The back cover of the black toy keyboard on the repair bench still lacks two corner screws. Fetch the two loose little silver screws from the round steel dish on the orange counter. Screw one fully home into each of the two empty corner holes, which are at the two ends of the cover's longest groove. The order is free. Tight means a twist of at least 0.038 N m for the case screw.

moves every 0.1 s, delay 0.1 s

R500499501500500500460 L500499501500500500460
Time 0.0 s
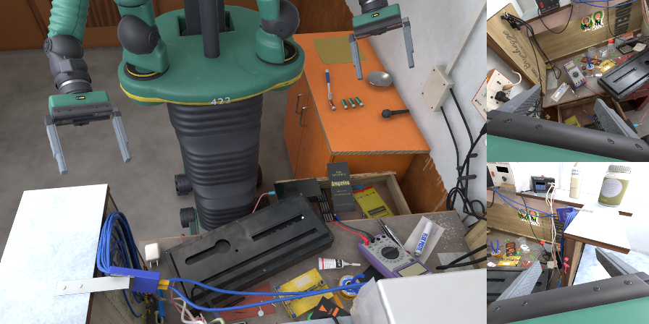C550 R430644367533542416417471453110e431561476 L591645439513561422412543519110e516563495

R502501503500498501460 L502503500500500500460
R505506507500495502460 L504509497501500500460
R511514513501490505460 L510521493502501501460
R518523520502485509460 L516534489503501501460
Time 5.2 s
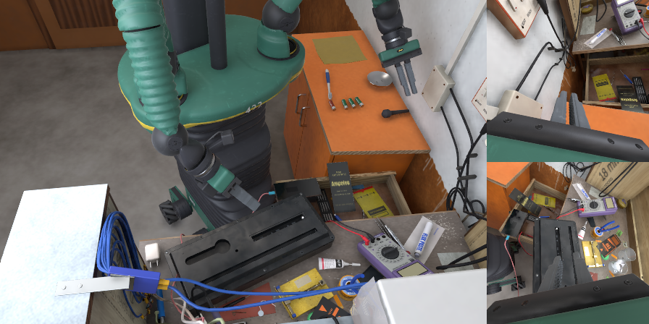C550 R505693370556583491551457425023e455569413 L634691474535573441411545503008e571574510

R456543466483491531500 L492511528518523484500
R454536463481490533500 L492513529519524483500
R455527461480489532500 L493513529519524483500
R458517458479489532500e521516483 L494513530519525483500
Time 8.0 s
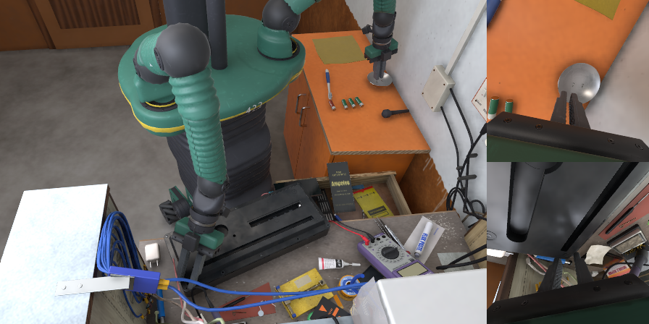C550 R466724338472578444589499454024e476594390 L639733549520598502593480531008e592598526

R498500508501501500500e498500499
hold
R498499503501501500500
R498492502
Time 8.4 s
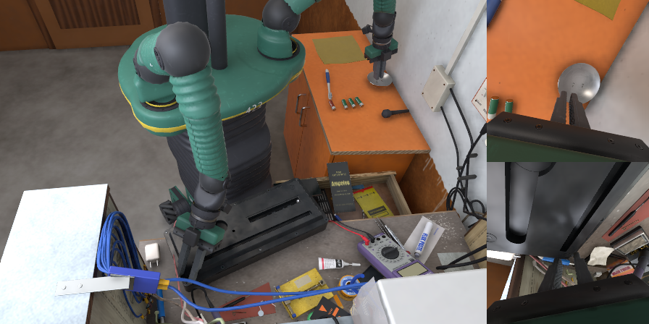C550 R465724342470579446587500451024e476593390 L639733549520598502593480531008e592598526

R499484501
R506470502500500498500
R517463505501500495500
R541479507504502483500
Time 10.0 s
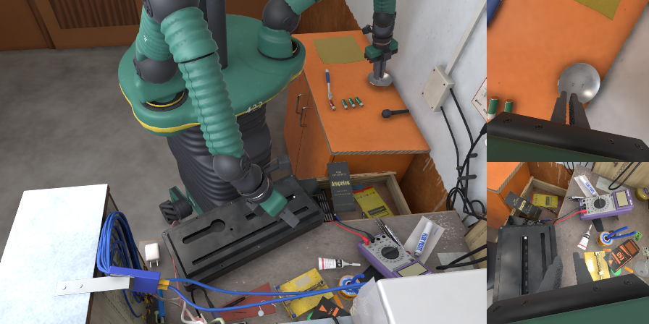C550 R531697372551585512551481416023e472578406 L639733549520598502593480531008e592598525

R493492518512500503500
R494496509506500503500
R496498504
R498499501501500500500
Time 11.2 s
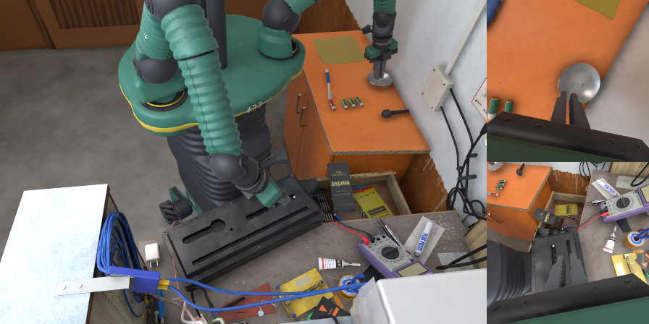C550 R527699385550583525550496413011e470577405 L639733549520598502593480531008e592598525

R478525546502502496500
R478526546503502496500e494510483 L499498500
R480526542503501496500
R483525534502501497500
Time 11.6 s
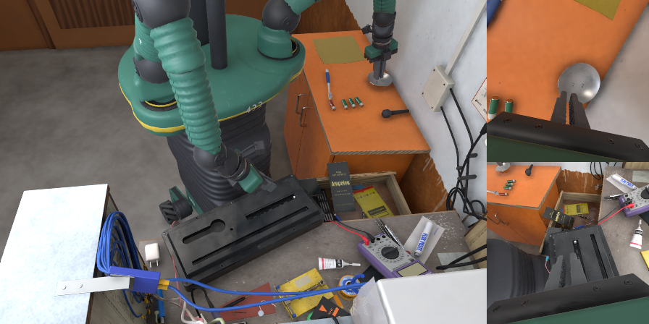C550 R520708401555579527548497412011e467579401 L639733549520598502593480531008e592598525

R487525527501501497500
R492523516
R496521506
R498515501
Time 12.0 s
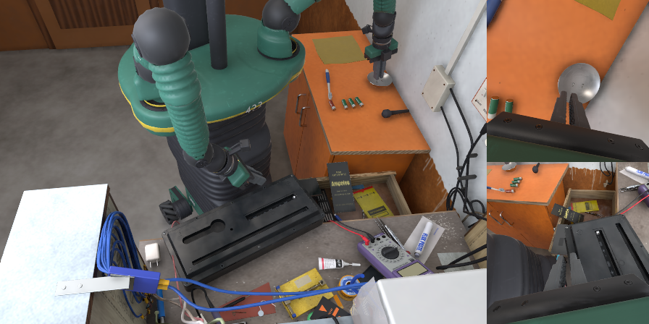C550 R515719413558577527546496411011e468589390 L639733549520598502593480531008e592598525

R499509500
R500503498500500500500
R502500497
R504499494
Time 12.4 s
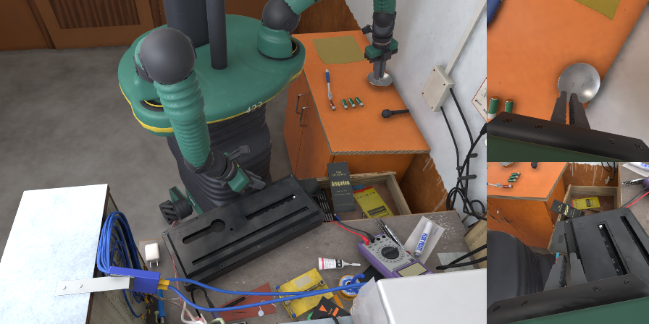C550 R515724413558577527547496412011e469594386 L639733549520598502593480531008e592598525

R506499492
R507498491
R507498490
R508498489
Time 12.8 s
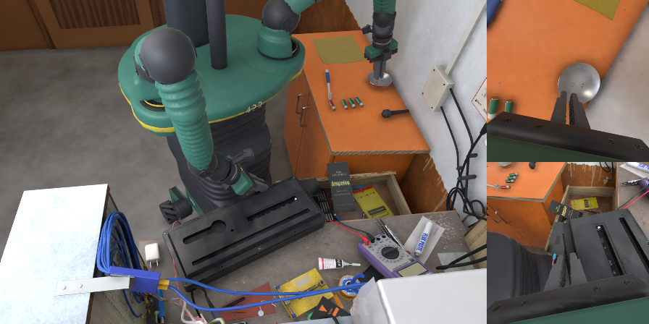C550 R518724410558577528547497412011e470594387 L639733549520598502593480531008e592598525

R507499490
R507499490
R507499491
R505499493
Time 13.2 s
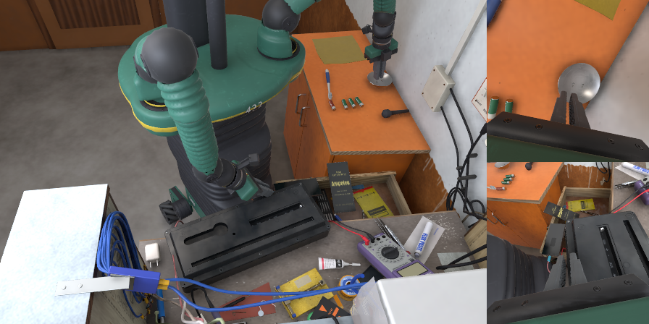C550 R521724406558577528547497412011e470594387 L639733549520598502593480531008e592598525

R503498495
hold
hold
R499499500
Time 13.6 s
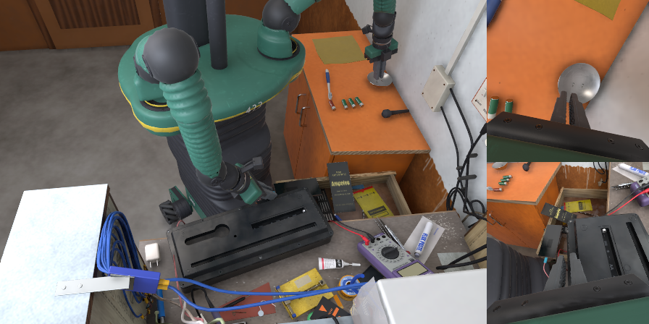C550 R523724403558577528547497412011e471595387 L639733549520598502593480531008e592598525

hold
hold
L500500500499500500500
L501501501496499501500
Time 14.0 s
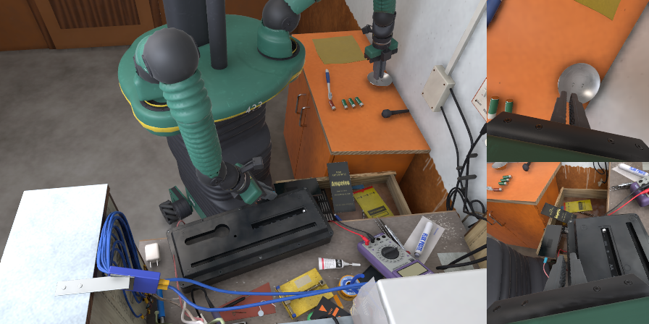C550 R523724403558577528547496412011e471595387 L639733549520598502593480531008e592598525

L503504502493499503500
L505506503490499504500
L506509503487499505500
L506509504486498505500
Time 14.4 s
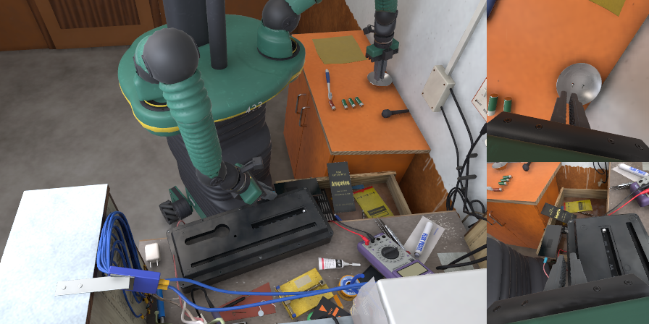C550 R523724403558577528547496412011e471595387 L640735549516598493593487534008e594603528

L504510504488498504500
L503510502492499503500
L501509501496500501500
L500507500498500500500
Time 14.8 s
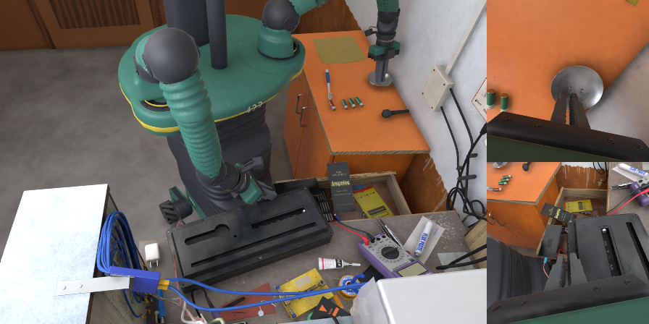C550 R523724403558577527547496412011e471595387 L643741550509597477593500537008e597616534

L499504500
L499502500
hold
hold
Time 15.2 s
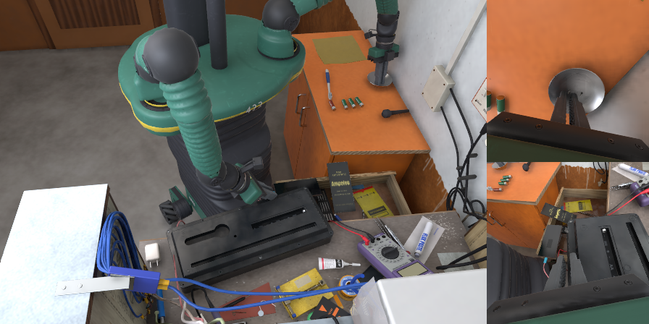C550 R523724403558577528547496412011e471595387 L643743551509597476593500537008e597617535

hold
L499499500500500500492
hold
hold
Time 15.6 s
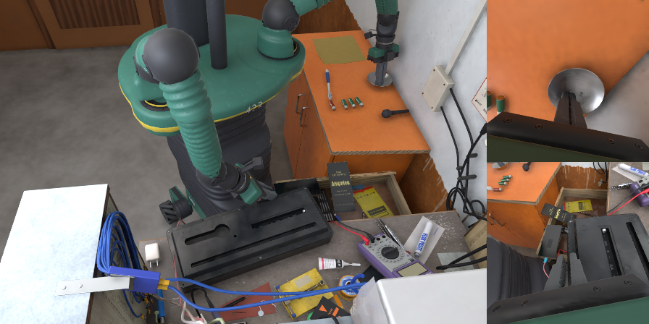C550 R523724403558577528547496412011e471595387 L643743551509597476593500537000e597617535

hold
hold
L499499500
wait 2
L498500500
hold
L495500499
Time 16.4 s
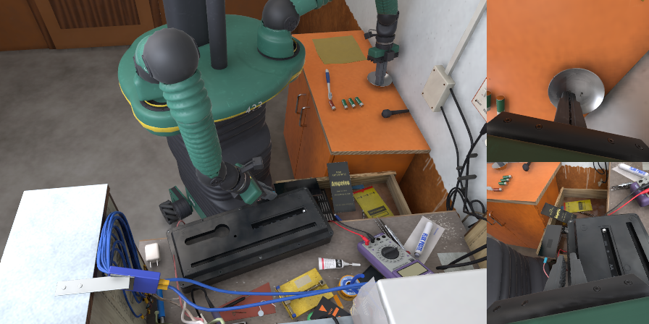C550 R523724403558577528547496412011e471595387 L643743551509597476593500537001e597617535

L492500499
L490500499
L489500499e500498499
L491500499
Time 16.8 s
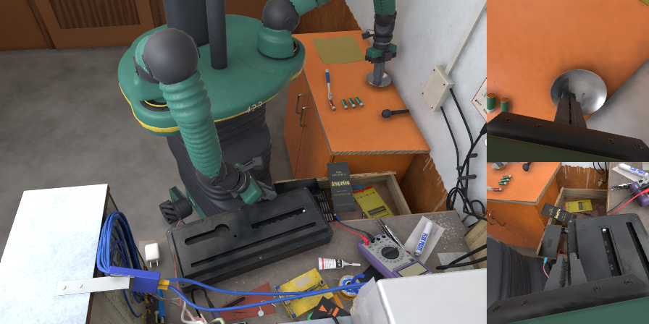C550 R523724403558577528547496412011e471595387 L640743550510597476593500537001e596615536

L492500499
L494500499
hold
L497500500
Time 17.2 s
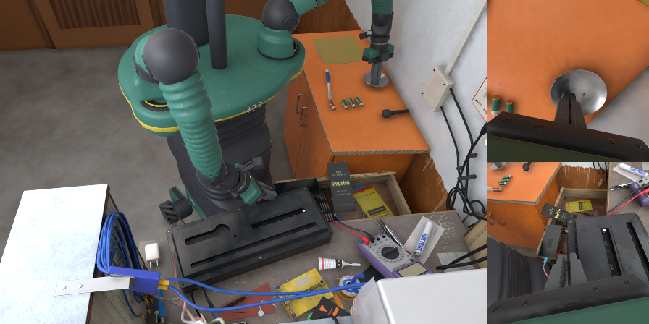C550 R523724403558577528547496412011e471595387 L638743550510596476593500537001e596614536

hold
hold
hold
R499493501 L497493500
R498487501 L496484498
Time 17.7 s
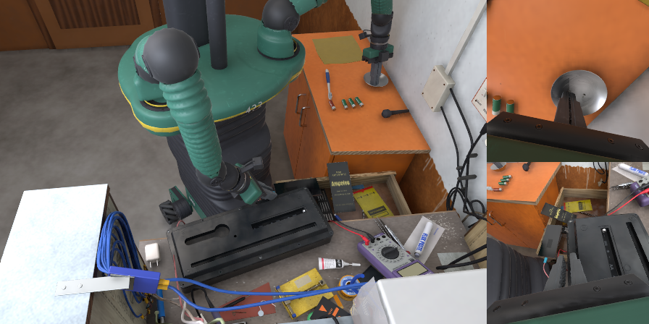C550 R523724403558577528547496412011e471595387 L638743550509596475593500537001e596614536

R498476501 L494468493500499499500
R500469496500501501500 L491457485498498499500
R506471481499502503500 L490454466495494497500
R511480465498502505500 L491458448492490496500
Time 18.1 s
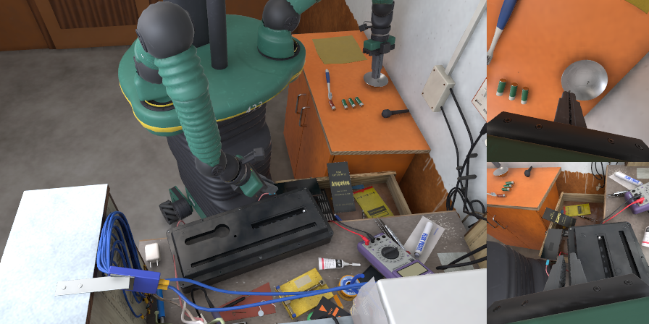C550 R523714402557577527546497411011e469587393 L635729545512596474592499540001e592604533

R514486458497502505500 L492465437490488495500
R514490459497503505500 L493470432489487494500
R512492467498503504500 L494474431489487495500e479475490
R508493475498502503500 L494476431488487497500e483480490
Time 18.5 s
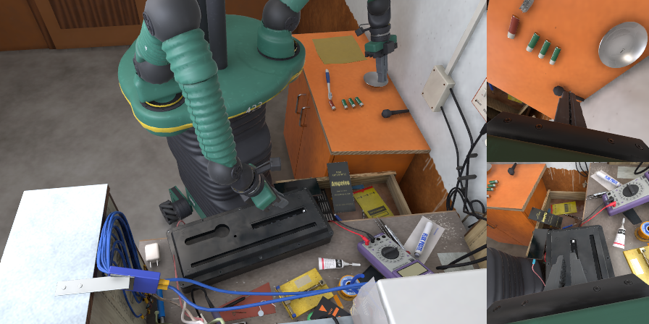C550 R529709385552582522543497410011e472582399 L632716519525591465583499556001e581587529

R505494483498502502500 L496479430487487499500e489487491
R503496490 L497482429487488501500
R501498495 L499486428486489504500
L500489427485489507500
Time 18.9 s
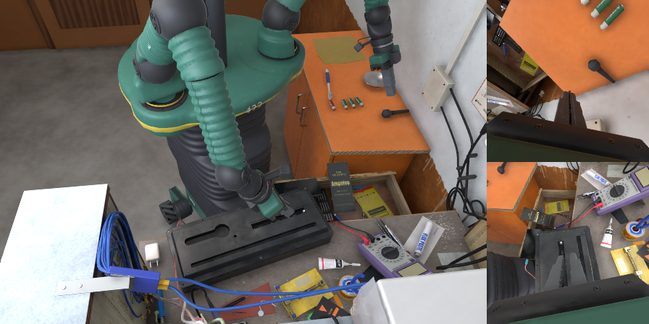C550 R531707379550584520541497409011e475583400 L630708486532583455570512570001e576580523

L502492426484490511500
L502494426483491514500
L498496426484491516500
L491497427486491517500
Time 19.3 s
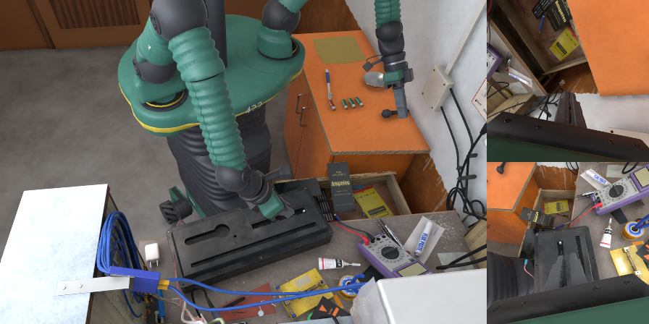C550 R531707379550584519541496409011e475583400 L630706459525578443557536574001e581582517

L482496429488491519500
L474496431490491521500
L466497435493492522500
L459498439495493522500
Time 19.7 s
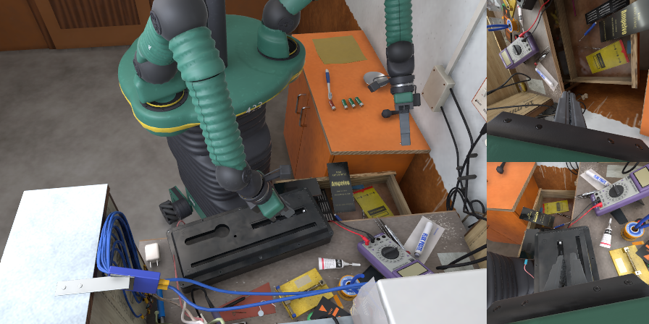C550 R531707379550584519541496409011e475583400 L621706430510574434533560573001e588587507

L452498444498493522500
L447499449501493522500
L443501454505493522500
L440502458508493522500
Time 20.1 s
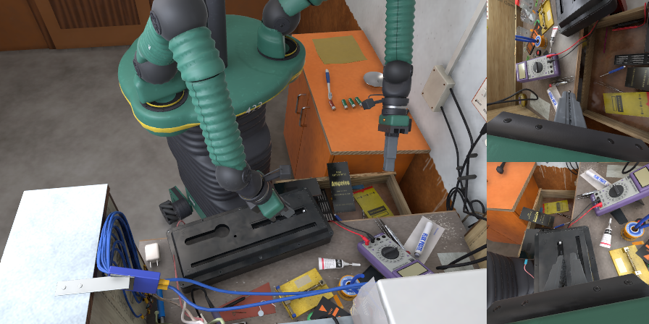C550 R531707379550584519541496409011e475583400 L601706407493575434504566575001e589589493

L437503463511493521500
L435505467514493520500
L433506472517493519500
L432507476519493519500
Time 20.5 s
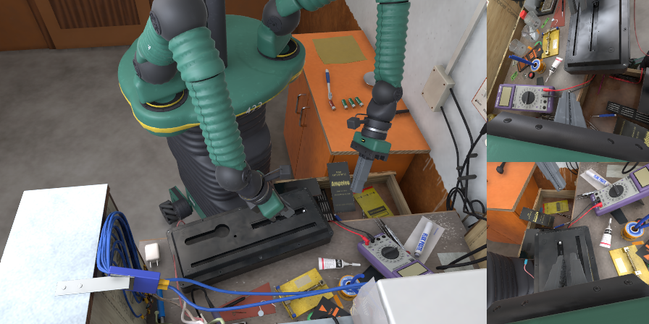C550 R531707379550584519541496409011e475583400 L575708392476581447478549584001e580587471

L434507480520494518500
L439506483519494516500
L450504486516495513500
L461503490512496510500
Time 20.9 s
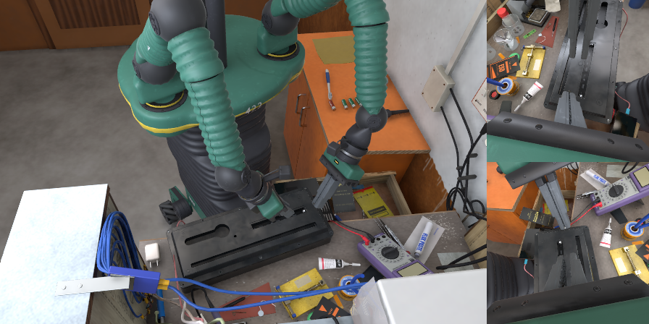C550 R531707378551584519541496409011e475583400 L546712384458585469462514591001e560590448

L474502494508498507500
L484500497504499504500
L493499499
L497499500500499501500
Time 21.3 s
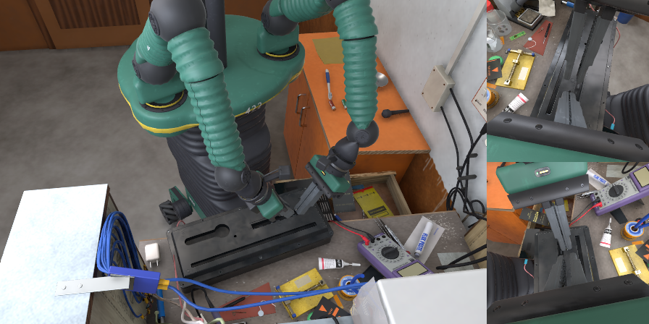C550 R531707378551584519541496409011e475583400 L538713382453585475459504591001e556593444

hold
hold
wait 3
R501498502 L501498501
hold
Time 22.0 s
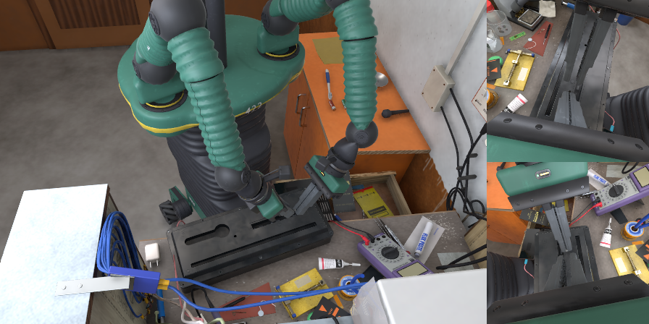C550 R531707379551584519541496409011e475583400 L538713381452584475459504591001e557593444

L501499501
R500499501
hold
L500498501
R500499501
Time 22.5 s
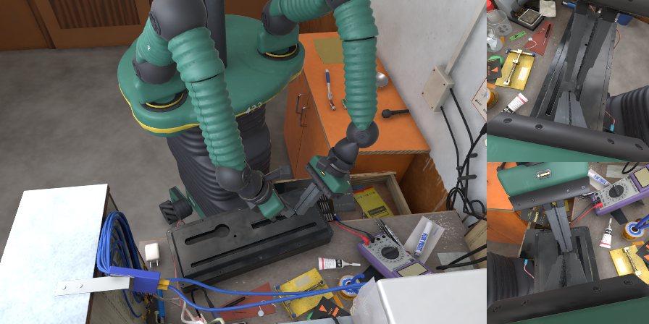C550 R531707379551584519541496409011e475583400 L538713381452584475459504591001e557593444

R501500501
R503501502
R504503502
R505505502
R505505502
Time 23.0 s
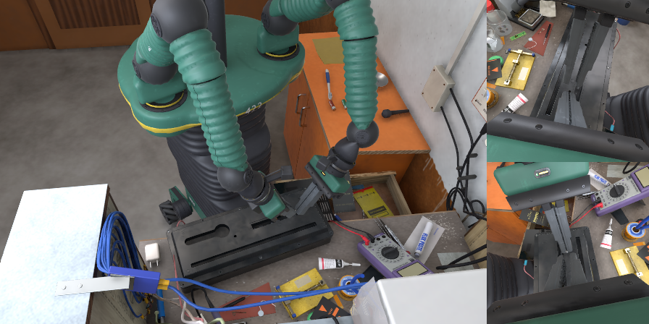C550 R532708379551584520541496409011e475584399 L539713382452584475458504591001e557593444

R504505503
R503504503
R502502502
R501500501
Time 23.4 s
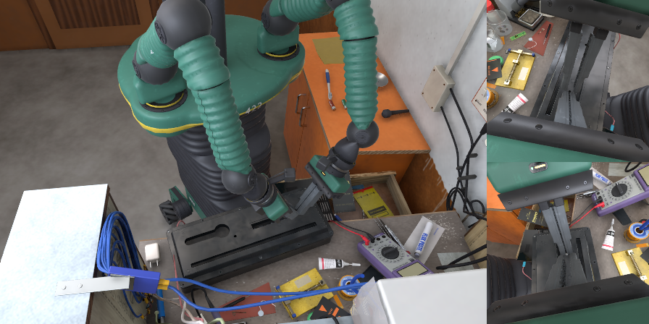C550 R534711380551584520541496409011e477586398 L539713382452584475458504591001e557593444

R500500501
hold
hold
hold
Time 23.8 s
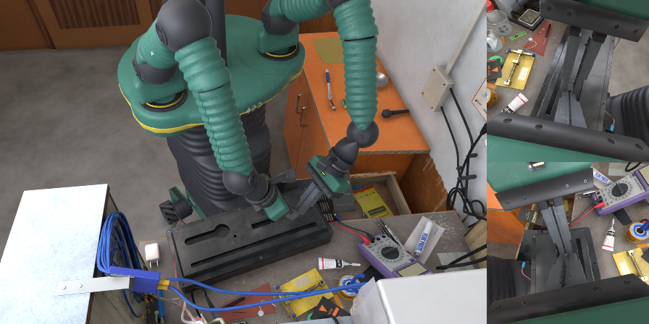C550 R535712380551584519541496409011e477586398 L539713382452584475459504591001e557593444

R500498501
hold
hold
R499498501
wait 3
R500499501500500500489
hold
hold
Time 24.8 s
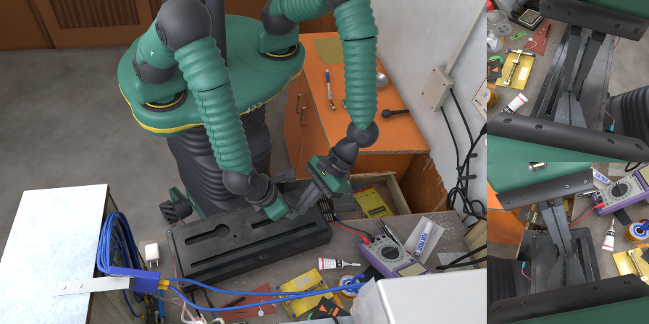C550 R535711380551584520541496409005e477586398 L539713382452584475458504591001e557593444

hold
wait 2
L500499501500500500510
L500499501500500500509
hold
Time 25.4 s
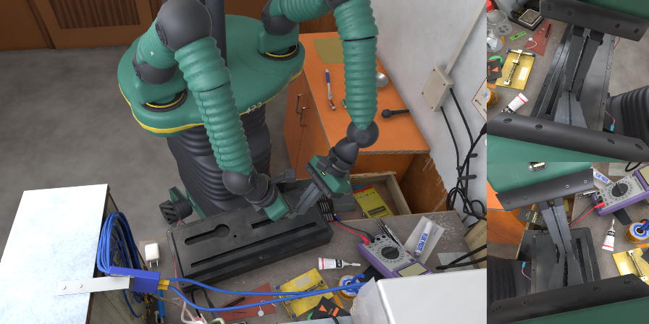C550 R535711380551584520541496409004e477586398 L539713382452584475458504591003e557593444

L499498501
hold
hold
hold
R496493500 L503493503
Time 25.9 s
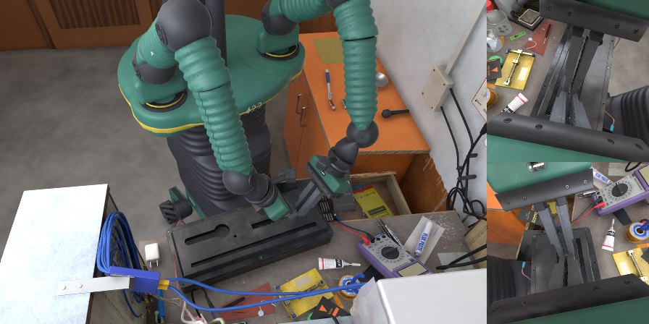C550 R535712380551584520541496409004e477586398 L538713382452584475458504591010e557593444

R491488498499498500500 L509486505
R479488494494491499500 L522481510496501497500
R468493489489483498500 L535479515492503493500
R460498485485476497500 L550484519487504488500
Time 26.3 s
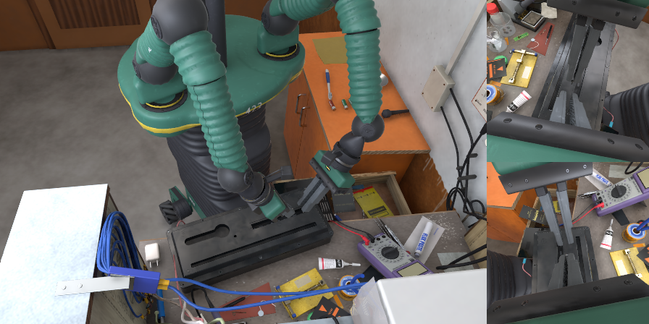C550 R528708378550585519549491413004e472582399 L545708384455585472459508591010e558587450

R455502484482472497500 L560491520482505484500
R454505483481470497500 L566497522480506481500
R454506482481470498500 L567500523480506480500e537499540
R452506479482470500500 L566500526481507479500e539504544
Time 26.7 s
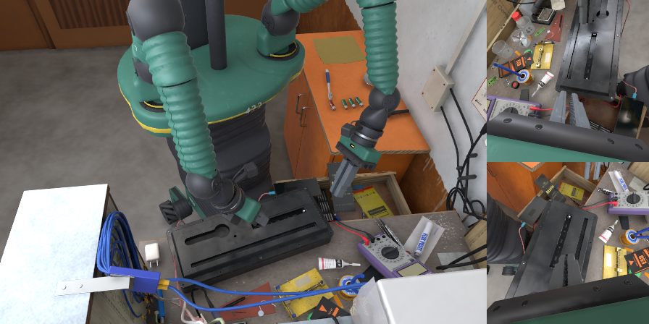C550 R512709371547587516574471439004e465582397 L567704391469584455470536588010e567583462

R448505475482471504500 L563500530483507479500e539508547
R445504468483473510500e499501498 L561499535486508478500
R444503462485476516500 L558500540489508478500
R445501456487480522500 L554499545493508477500
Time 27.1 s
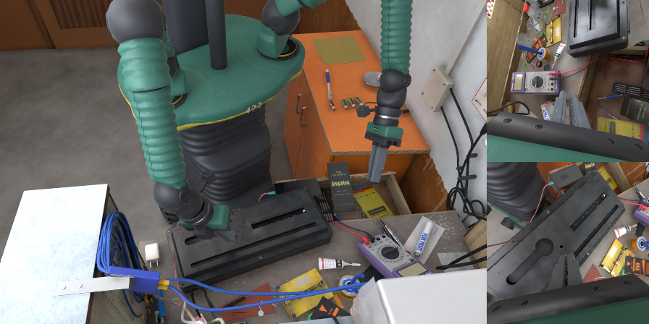C550 R491712361537592511592466483004e458582394 L594705402488577437493562578010e583585481

R449500453488483524500 L550499548496507477500
R459501458490481520500 L546499552500507477500
R471505466493477513500 L541499556503507477500
R483511477496479507500 L534499561505508478500
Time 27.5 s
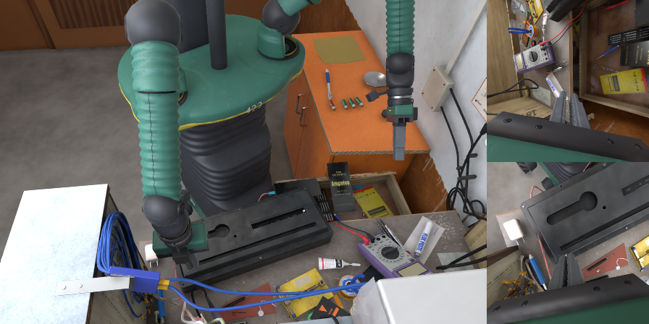C550 R470713343506600502599493515004e465585393 L616705421505573432522565572010e587586496

R492515486498484502500 L527499564507508479500
R498515493499492500500 L519499567510509480500
R500511497 L512500568512509481500
R500505499 L504500569514509483500
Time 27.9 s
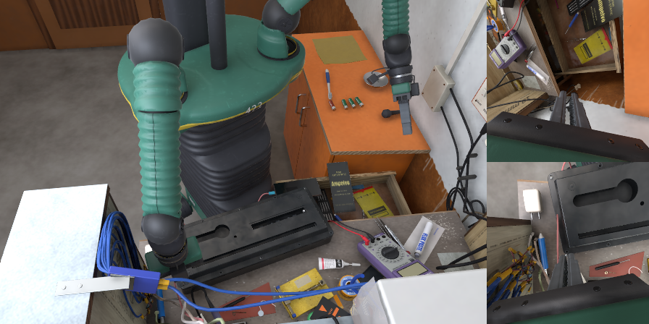C550 R465719336500600500593500538004e465592387 L629705451522576439552544573010e583582508

R500501500500500500500 L499502570516509485500
L497505570517509487500
L498509570518510490500
R499499501 L500514570518510493500
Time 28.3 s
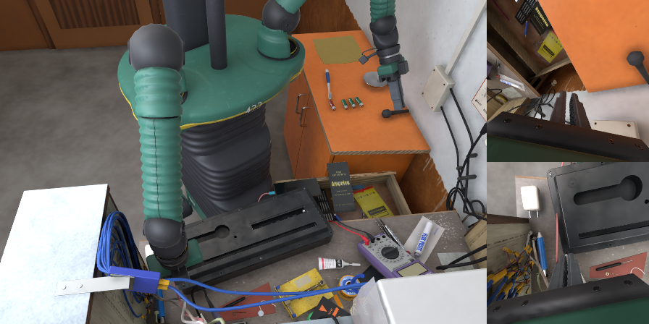C550 R465720336500600500593500538004e465592387 L630707477531581450566519573010e579579513

L503517569518510496500
L505521568518510499500
L507524567519510501500
L508527565519511502500
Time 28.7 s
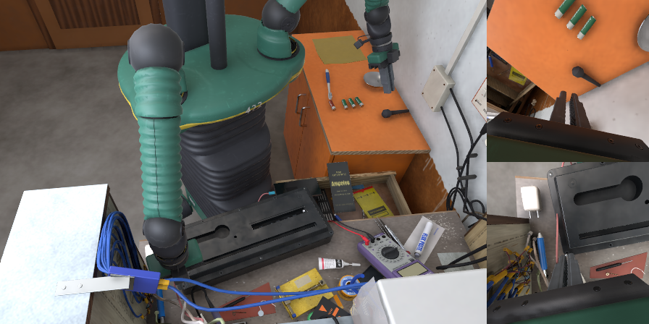C550 R465720336500600500593500538004e465592387 L632714506532589467577496564010e580582518

L509529564519510503500
L509527561518509504500
L509524555517508504500
R499499500 L507519545514507503500
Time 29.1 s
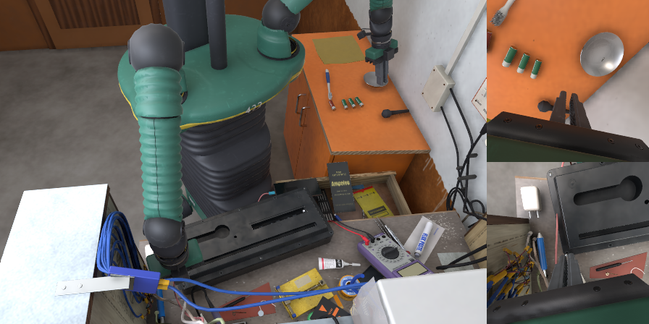C550 R465720336500600500593500538004e465592387 L636726533524596486586485549010e589592520

L506515535511506502500
L504509524508504501500
L502505514506502500500
L500501506
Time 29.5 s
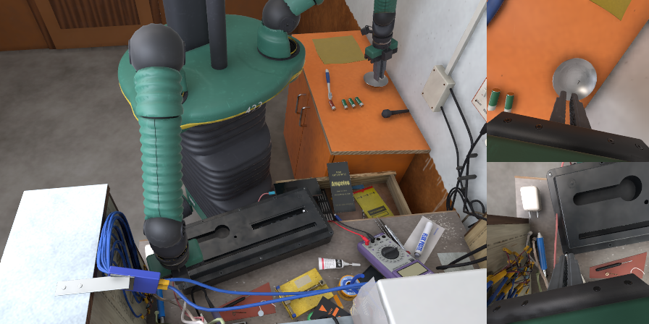C550 R465720336500600500593500538004e465592387 L639733548520598500591481538010e595600520

hold
hold
hold
hold
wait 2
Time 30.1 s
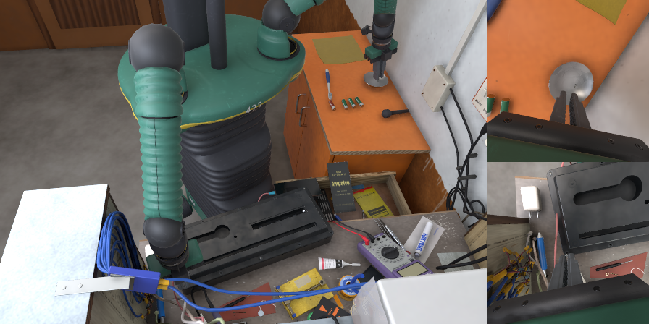C550 R465720336500600500593500538004e465592387 L639734550521598502591480537010e595601520

R498499499 L498499499
hold
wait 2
R499500500
R499502500
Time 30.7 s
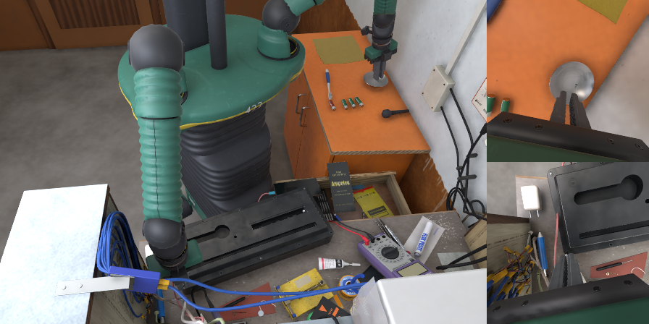C550 R465720336500600500593500538004e465593387 L639734549521598502591480537010e595600520

R500504499
R500506498
R500506499
R499506500
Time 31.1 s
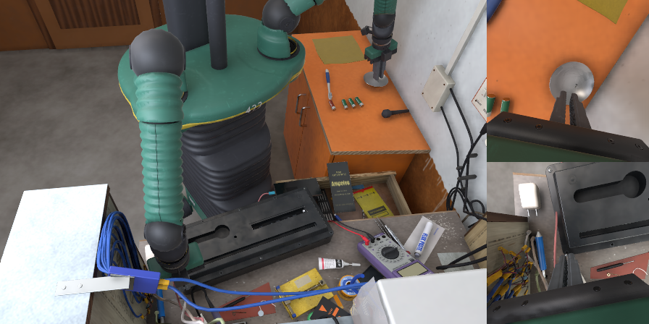C550 R465723335500600500593500538004e465594385 L639734549521598502591480537010e595600520

R499504500
R499502500
R499501500
hold
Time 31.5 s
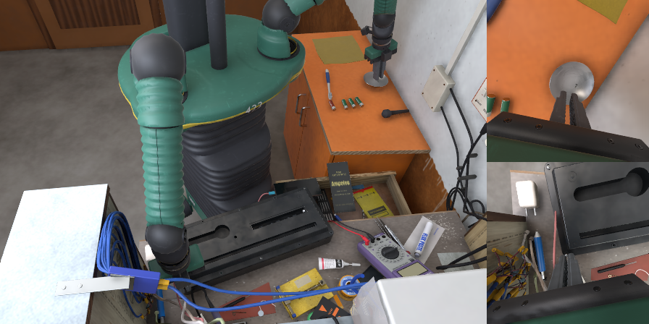C550 R465724335500600500593500538004e465596384 L639734549521598502591480537010e595600520

hold
hold
hold
hold
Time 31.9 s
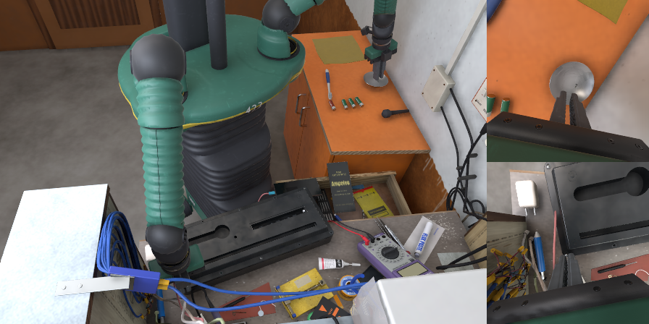C550 R465725335500600500593500538004e465596384 L639734549521598502591480537010e595600520

R498500501
hold
R499501500
hold
